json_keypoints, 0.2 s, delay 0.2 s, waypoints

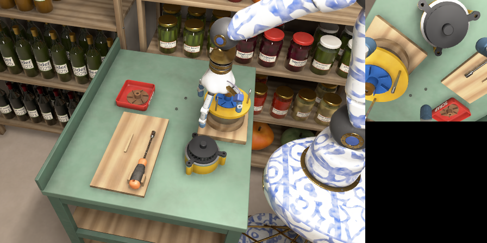R 400 -99 199, 1 -1 -100, 98 19 1, 127, tips 0 -72 147, 62 36 147, -62 36 147. Base. Camera 386 595 879, 10 -67 -73, -98 -18 3
{"arm": {"points": [399.4, -98.3, 318.6, 328.0, -112.9, 198.1, 472.7, -85.2, 199.1], "thumb": [0.0, -72.0, 146.7], "index": [61.8, 36.0, 146.5], "middle": [-61.9, 35.5, 146.5]}, "base": [0.0, 0.0, 0.000]}

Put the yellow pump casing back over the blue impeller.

{"arm": {"points": [409.5, -61.8, 307.4, 360.8, -116.0, 187.0, 460.9, -8.1, 187.9], "thumb": [0.0, -71.7, 146.0], "index": [62.0, 36.3, 146.4], "middle": [-62.4, 35.6, 146.4]}, "base": [-0.2, 0.2, 0.000]}
